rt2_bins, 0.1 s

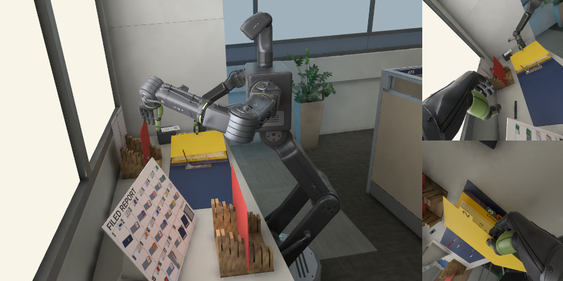R 378 -371 94, -8 99 -13, 13 -12 -98, 0, tips 16 40 123, 20 50 124, 4 49 123, -12 47 121, -27 49 109. L 442 272 392, 9 -23 -97, -34 91 -25, 29, tips 15 -25 124, 21 -69 125, 4 -69 125, -12 -70 122, -27 -72 109. Base. Camera 163 1379 775, 7 -92 -38, -100 -5 -7

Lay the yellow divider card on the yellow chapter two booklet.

0 128 128 128 128 128 128 255 128 128 128 128 128 128 128 128 128 128 128 128 128 128 128 128 128 128 128 128 128 178 128 128 128 128 128 128 128 128 128 128 128 128 128 128 128 128 128 128
